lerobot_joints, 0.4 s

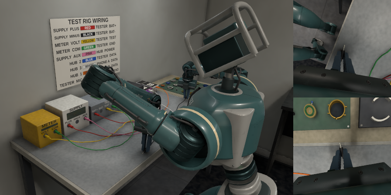R joints 87 78 -88 80 -100 87 -98, 444 -569 27, 5 -16 -99, -98 -19 -1, 9. L joints 117 15 -117 123 -74 70 17, 300 65 22, -3 17 -99, 98 18 0, 9. Torso joints 269. Base. Camera -198 774 611, 54 -75 -38, -80 -59 4
{"right_j1.pos": 87.3, "right_j2.pos": 78.0, "right_j3.pos": -88.5, "right_j4.pos": 80.4, "right_j5.pos": -99.8, "right_j6.pos": 86.6, "right_j7.pos": -98.3, "right_grip.pos": 8, "left_j1.pos": 116.8, "left_j2.pos": 15.4, "left_j3.pos": -117.2, "left_j4.pos": 123.3, "left_j5.pos": -73.5, "left_j6.pos": 69.8, "left_j7.pos": 17.1, "left_grip.pos": 8, "t1.pos": 268.7, "forward.pos": 0.0, "left.pos": 0.0, "turn_left.pos": 0.0}

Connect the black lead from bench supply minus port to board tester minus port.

{"right_j1.pos": 91.0, "right_j2.pos": 72.5, "right_j3.pos": -84.9, "right_j4.pos": 82.4, "right_j5.pos": -99.7, "right_j6.pos": 94.0, "right_j7.pos": -100.6, "right_grip.pos": 0, "left_j1.pos": 120.0, "left_j2.pos": 19.2, "left_j3.pos": -112.6, "left_j4.pos": 119.2, "left_j5.pos": -68.5, "left_j6.pos": 76.7, "left_j7.pos": 4.8, "left_grip.pos": 0, "t1.pos": 268.8, "forward.pos": -0.1, "left.pos": 0.0, "turn_left.pos": 0.0}
